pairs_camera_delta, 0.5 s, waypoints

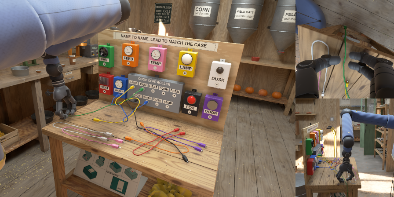R -438 97 1083, 12 93 35, 13 -36 92, 20, tips 0 -22 158, 15 20 160, -15 21 160. Base. Camera 542, 8 -93 -37

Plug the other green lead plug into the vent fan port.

position x=+1 y=+6 z=+2 grip=-17 thumb thumb_x=+0 thumb_y=+7 thumb_z=+1 index index_x=+0 index_y=-9 index_z=+0 middle middle_x=+0 middle_y=-11 middle_z=+0 | base forward=+0 left=+0 turn_left=+0.0
